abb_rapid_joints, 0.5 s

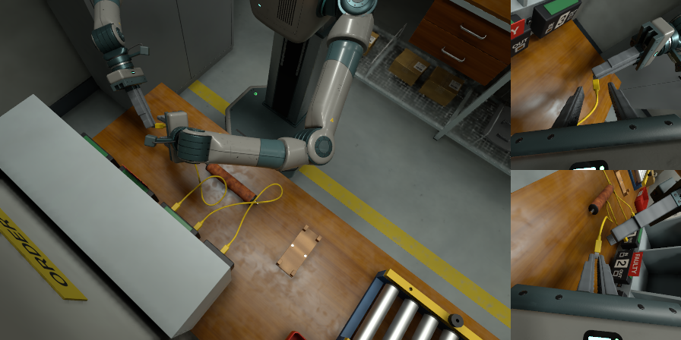R joints 67 42 -66 103 -91 50 -78, 678 -52 108, 28 75 -60, 65 31 70, 7. L joints 68 24 -51 80 -79 84 14, 671 9 136, -14 -73 -67, -52 -52 68, 52. Torso joints 691. Base. Camera 907 499 965, -34 -22 -91, -64 77 6
T_ROB_R: MoveAbsJ [66.8,41.7,-65.5,102.8,-91.2,49.9,-77.8], vmax, fine, tool0;
T_ROB_R: g_MoveTo 6.9;
T_ROB_L: MoveAbsJ [67.6,24.0,-50.5,79.7,-78.6,84.3,14.1], vmax, fine, tool0;
T_ROB_L: g_MoveTo 51.9;
Set_torso [691.1];
Set_base [0.0,0.0,0.0];

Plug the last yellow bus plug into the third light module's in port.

T_ROB_R: MoveAbsJ [66.5,41.6,-65.2,102.3,-90.3,49.5,-80.3], vmax, fine, tool0;
T_ROB_R: g_MoveTo 0.0;
T_ROB_L: MoveAbsJ [66.3,22.4,-51.7,80.0,-80.2,82.3,14.5], vmax, fine, tool0;
